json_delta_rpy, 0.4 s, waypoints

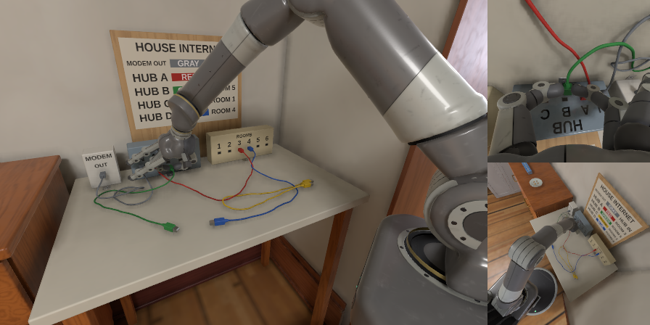R 797 -4 870, 51 -5 -86, 35 93 15, 11, tips 0 -20 158, 30 126 155, 0 14 161, -30 126 156. Base. Camera 164 402 1223, 55 -72 -42, -79 -61 1

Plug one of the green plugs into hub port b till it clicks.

{"arm": {"position": {"x": 14.9, "y": -7.9, "z": 0.3}, "rotation": {"roll": -5.4, "pitch": 1.9, "yaw": -5.0}, "grip": 0.00, "thumb": {"thumb_x": 0.0, "thumb_y": 3.6, "thumb_z": -1.4}, "index": {"index_x": 0.0, "index_y": -0.7, "index_z": 0.3}, "middle": {"middle_x": 0.0, "middle_y": -7.5, "middle_z": -4.2}, "ring": {"ring_x": 0.0, "ring_y": 0.4, "ring_z": -0.3}}, "base": {"forward": 0.1, "left": 0.0, "turn_left": 0.0}}
